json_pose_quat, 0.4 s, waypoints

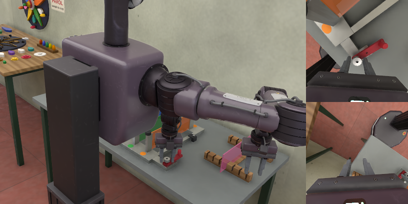R 385 -361 182, 0 0 -100, -59 80 0, 36. L 358 9 46, -1 0 -100, 77 -64 0, 38. Base. Camera -574 -731 891, 67 60 -44, 69 -72 6
{"right": {"position": [0.385, -0.361, 0.182], "rotation": [0.001, -0.313, 0.950, 0.001], "gripper": 0.036}, "left": {"position": [0.358, 0.009, 0.046], "rotation": [0.000, -0.906, -0.424, 0.003], "gripper": 0.038}, "base": [0.000, 0.000, 0.000]}

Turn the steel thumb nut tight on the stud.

{"right": {"position": [0.385, -0.360, 0.183], "rotation": [-0.001, -0.313, 0.950, -0.001]}, "left": {"rotation": [0.000, -0.647, -0.763, 0.002]}}
